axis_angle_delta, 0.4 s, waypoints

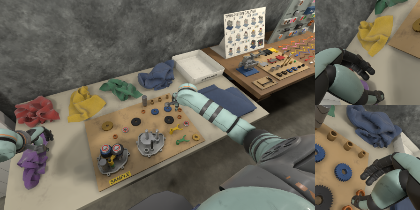R 482 -383 89, -1 0 -100, 91 -42 -1, 29, tips 13 19 104, 20 60 105, 5 60 105. L 508 177 160, 0 0 -100, -96 28 0, 30, tips 13 -18 105, 20 -60 106, 6 -60 105. Base. Camera 77 -40 688, 57 -33 -75, -49 -87 1

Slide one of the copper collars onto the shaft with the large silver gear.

right position: 1.7 -4.9 -3.8; rotation: 0.16 -0.37 0.92 0.4; gripper: 2.9; thumb: 0.0 0.0 0.0; index: 0.0 0.0 0.0; middle: 0.0 -0.1 0.0
left position: 0.0 0.0 0.0; gripper: 3.0; thumb: 0.0 0.0 0.0; index: 0.0 0.0 0.0; middle: 0.0 0.0 0.0
base: 0.0 0.0 0.0
